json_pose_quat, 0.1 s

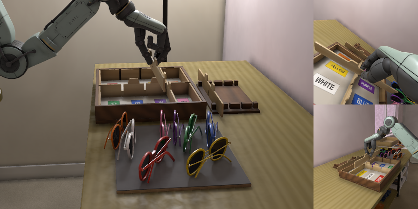R 626 -5 133, 9 3 -100, 99 -4 9, 1, tips 19 45 149, 31 64 150, 8 66 150, -14 51 68. Base. Camera 426 -1301 467, 15 93 -35, 99 -16 0
{"arm": {"position": [0.626, -0.005, 0.133], "rotation": [0.022, 0.722, 0.691, 0.042], "gripper": 0.001, "thumb": [0.019, 0.045, 0.149], "index": [0.031, 0.064, 0.150], "middle": [0.008, 0.066, 0.150], "ring": [-0.014, 0.051, 0.068]}, "base": [0.000, 0.000, 0.000]}

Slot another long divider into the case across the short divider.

{"arm": {"position": [0.603, -0.002, 0.119], "rotation": [0.018, 0.721, 0.692, 0.038], "gripper": 0.000, "thumb": [0.020, 0.056, 0.145], "index": [0.029, 0.058, 0.148], "middle": [0.007, 0.061, 0.147]}}
